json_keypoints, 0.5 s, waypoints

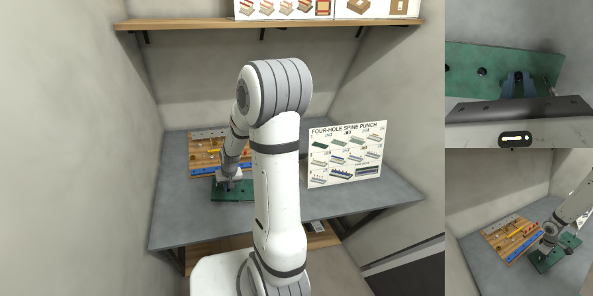R 429 34 41, -1 1 -100, 0 100 1, 15. Base. Camera 6 136 692, 73 -13 -67, -17 -98 0
{"arm": {"points": [429.9, 32.8, 160.8, 429.1, 16.4, 40.7, 429.1, 51.1, 40.9]}, "base": [0.0, 0.0, 0.000]}

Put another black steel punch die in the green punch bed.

{"arm": {"points": [429.8, 32.9, 157.4, 429.2, 8.9, 37.3, 429.2, 58.6, 37.6]}, "base": [-0.1, 0.0, 0.000]}
